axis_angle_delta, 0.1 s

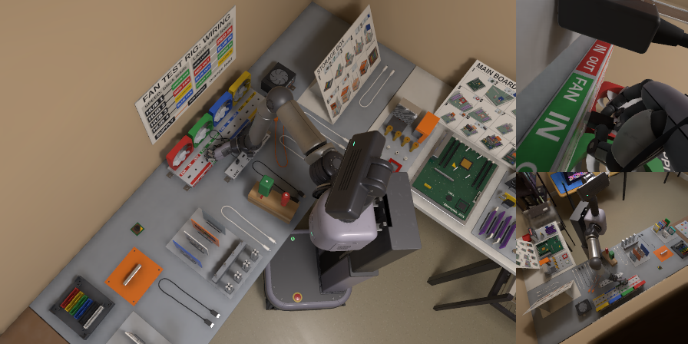R 465 -395 842, 68 -48 -55, 65 75 15, 1, tips 12 34 87, 14 58 92, 6 38 53, -8 36 47. Base. Camera 375 323 2443, -6 -36 -93, -100 5 5

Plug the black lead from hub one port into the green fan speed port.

position: -0.1 -0.1 -0.6; rotation: 0.38 0.87 0.32 2.8; gripper: 0.0; thumb: 0.8 2.5 -2.1; index: 1.0 -3.6 -3.1; middle: 0.0 0.0 0.0; ring: 0.0 0.0 0.0
base: 0.0 0.0 0.0
